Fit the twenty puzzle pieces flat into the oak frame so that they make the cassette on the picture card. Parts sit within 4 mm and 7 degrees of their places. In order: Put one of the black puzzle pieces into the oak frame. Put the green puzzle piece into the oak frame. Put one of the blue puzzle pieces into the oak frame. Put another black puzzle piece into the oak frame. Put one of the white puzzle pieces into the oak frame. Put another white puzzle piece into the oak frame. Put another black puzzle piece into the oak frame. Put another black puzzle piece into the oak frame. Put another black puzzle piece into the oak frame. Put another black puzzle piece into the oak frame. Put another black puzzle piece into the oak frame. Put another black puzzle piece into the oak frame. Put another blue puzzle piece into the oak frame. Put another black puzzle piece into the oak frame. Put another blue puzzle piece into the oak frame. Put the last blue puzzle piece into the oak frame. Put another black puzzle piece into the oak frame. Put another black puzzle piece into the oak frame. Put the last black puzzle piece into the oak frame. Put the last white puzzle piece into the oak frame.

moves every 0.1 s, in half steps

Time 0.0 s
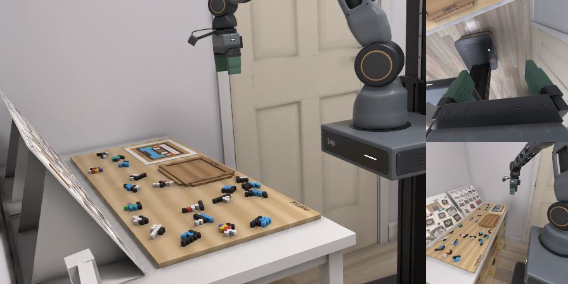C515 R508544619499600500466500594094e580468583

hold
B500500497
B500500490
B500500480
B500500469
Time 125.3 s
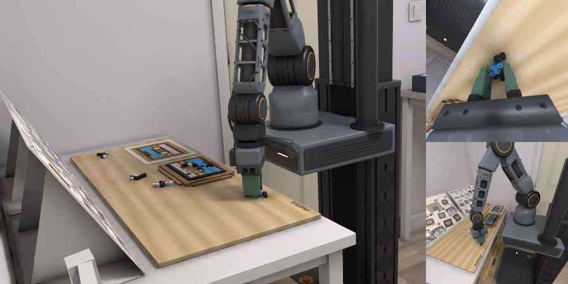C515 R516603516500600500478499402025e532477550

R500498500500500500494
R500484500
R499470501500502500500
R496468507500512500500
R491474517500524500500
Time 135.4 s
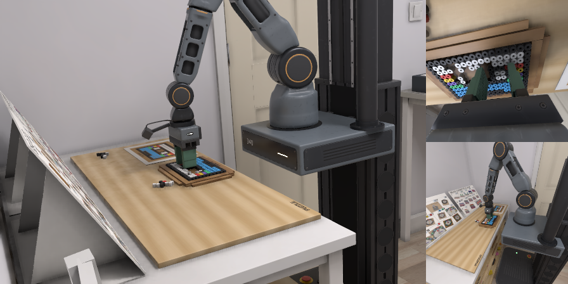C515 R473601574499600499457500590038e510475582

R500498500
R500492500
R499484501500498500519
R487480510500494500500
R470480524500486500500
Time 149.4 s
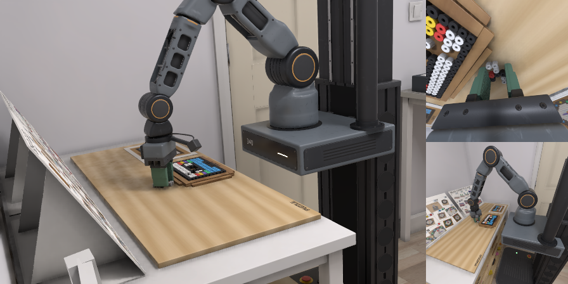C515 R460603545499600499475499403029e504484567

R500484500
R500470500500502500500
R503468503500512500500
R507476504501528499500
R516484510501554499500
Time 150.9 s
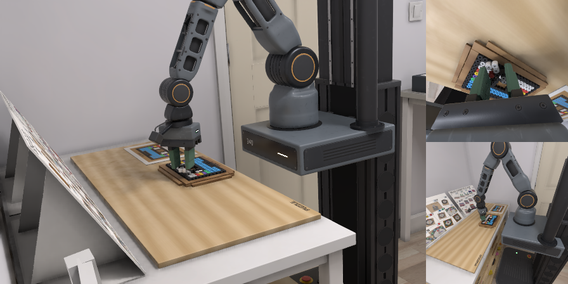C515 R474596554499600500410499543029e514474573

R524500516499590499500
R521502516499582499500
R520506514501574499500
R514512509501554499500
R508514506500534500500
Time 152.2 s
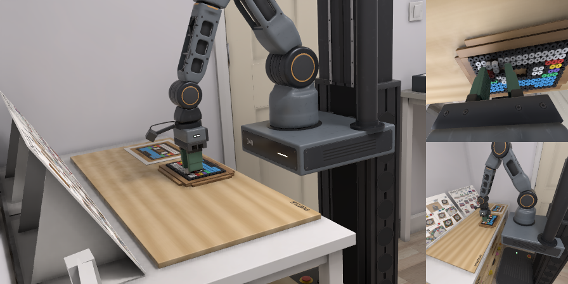C515 R479598557500600500456500590029e515474574

R500508500
R500510500
R500510500
hold
R500502500
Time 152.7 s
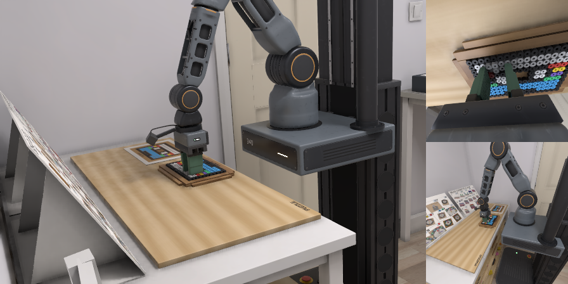C515 R479601557500600500456500590029e513475573

hold
hold
R500500500500500500510
R500500500500500500504
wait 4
R500498500
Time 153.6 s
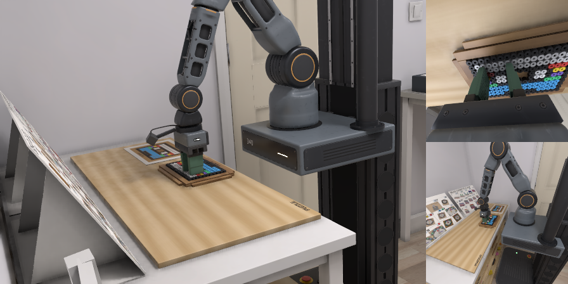C515 R479601557500600500456500590033e513475573

R500490500
R500478500500500500540
R503466503500500500540
R506456506500500500540
R508450511500500500540
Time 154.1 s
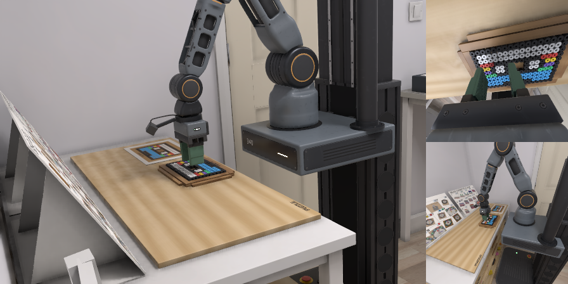C515 R479593558499600500456500590044e518471576

R513448516500500500540
R515454518501500499540
R518462518501500499536
R514472517
R513482516
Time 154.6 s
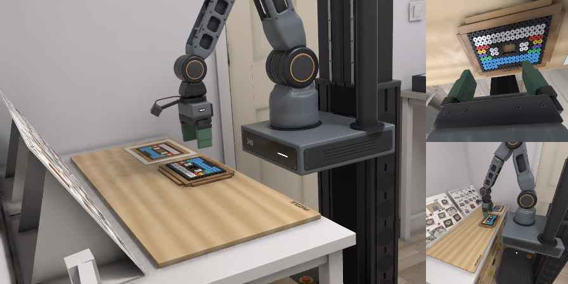C515 R483583563500600500456500590089e530466582

R506492509
R503498503
hold
hold
hold
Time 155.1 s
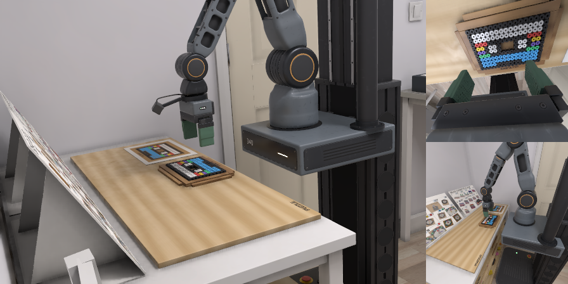C515 R484582563500600500456500590094e532465583

hold
hold
hold
hold
hold
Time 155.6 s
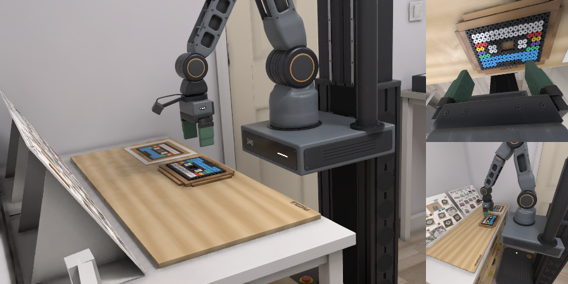C515 R484582563500600500456500590094e532465583

done
